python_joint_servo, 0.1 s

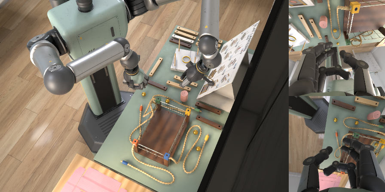R joints 117 9 -99 124 -64 20 161, 330 51 231, -6 10 -99, 68 73 3, 22, tips 0 -21 145, 23 24 147, 0 19 146, -23 -21 97. L joints 126 46 -131 105 -69 47 -105, 440 242 230, -36 -29 -89, 38 -91 14, 15, tips 0 16 145, 23 -19 147, 0 -16 147, -23 22 98. Torso joints 720. Base. Camera 1058 -305 1442, -46 25 -85, 55 83 -6
right.servo_j([2.050, 0.160, -1.722, 2.159, -1.117, 0.357, 2.812])
right.gripper.move(0.022)
right.move_thumb(0.000, -0.021, 0.145)
right.move_index(0.023, 0.024, 0.147)
right.move_middle(0.000, 0.019, 0.146)
right.move_ring(-0.023, -0.021, 0.097)
left.servo_j([2.197, 0.808, -2.281, 1.836, -1.212, 0.813, -1.833])
left.gripper.move(0.015)
left.move_thumb(0.000, 0.016, 0.145)
left.move_index(0.023, -0.019, 0.147)
left.move_middle(0.000, -0.016, 0.147)
left.move_ring(-0.023, 0.022, 0.098)
torso.move(0.720)
base.move(0.000, 0.000, 0.000)

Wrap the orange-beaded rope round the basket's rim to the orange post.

right.servo_j([1.979, 0.011, -1.821, 2.100, -1.117, 0.233, 2.825])
right.move_index(0.023, 0.025, 0.147)
right.move_middle(0.000, 0.020, 0.146)
right.move_ring(-0.023, -0.021, 0.098)
left.servo_j([2.196, 0.806, -2.279, 1.836, -1.211, 0.814, -1.830])
left.move_thumb(0.000, 0.017, 0.145)
